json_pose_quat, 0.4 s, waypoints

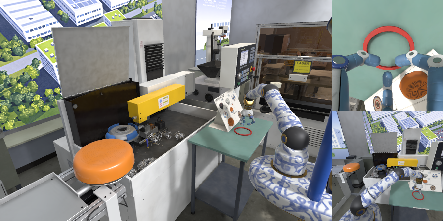R 444 -506 201, 5 -8 -100, 99 13 4, 28, tips 0 -22 133, 19 11 132, -19 11 133. Base. Camera -2 1027 947, 59 -71 -38, -78 -63 -4
{"arm": {"position": [0.444, -0.506, 0.201], "rotation": [0.045, 0.661, 0.749, -0.013], "gripper": 0.028, "thumb": [0.000, -0.022, 0.133], "index": [0.019, 0.011, 0.132], "middle": [-0.019, 0.011, 0.133]}, "base": [0.000, 0.000, 0.000]}

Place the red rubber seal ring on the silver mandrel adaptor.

{"arm": {"position": [0.418, -0.473, 0.137], "rotation": [-0.002, 0.661, 0.750, -0.002], "middle": [-0.019, 0.011, 0.132]}}
